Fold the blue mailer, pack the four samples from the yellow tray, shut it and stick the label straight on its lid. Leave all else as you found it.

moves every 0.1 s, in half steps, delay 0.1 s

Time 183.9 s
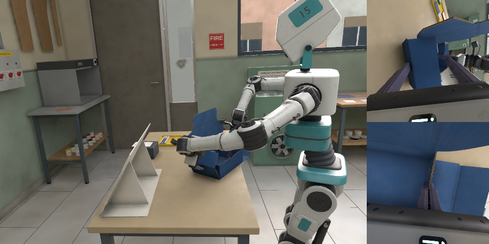C516 R559658600483598513561500579003e606560649 L521632552535552578533416542110e555575456

L516496520500500500460
L508508513498500502463
L501518504496502503465
L502524502491502505500
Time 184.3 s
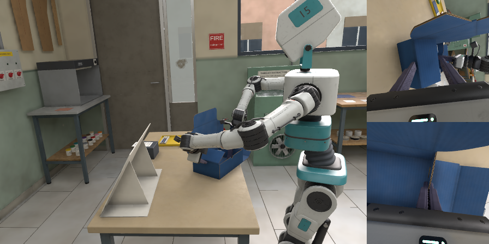C516 R559658600483598512561501579003e606560650 L524631555534554577534416543068e555574455

L503522504489502509500
L502526502484502512500
L500528500482500512500
L500528500487500508500
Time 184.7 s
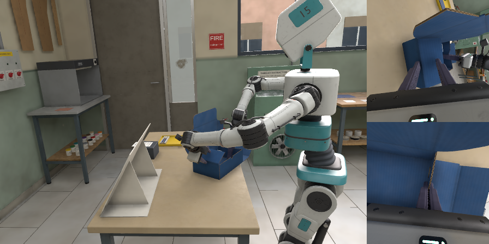C516 R559658600483598513561500579003e606560649 L523634554530563572541424550047e554573455

hold
hold
hold
L502510502484498514500
